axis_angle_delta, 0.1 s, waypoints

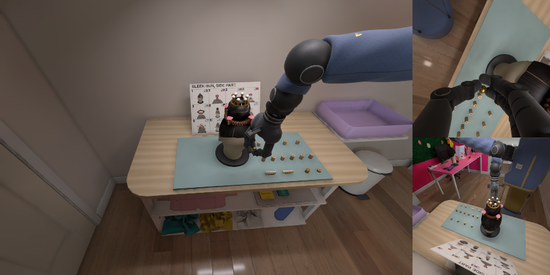R 615 -80 198, 19 13 -97, 76 61 23, 0, tips 0 -11 176, 15 4 176, -15 18 179. Base. Camera 138 12 657, 73 15 -66, 20 -98 0

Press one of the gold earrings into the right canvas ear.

position: -0.1 7.0 0.5; rotation: -0.96 -0.27 0.09 11.0; thumb: 0.0 0.6 -0.2; index: 0.0 -0.1 0.0; middle: 0.0 -1.0 -0.3
base: 0.0 0.0 0.0
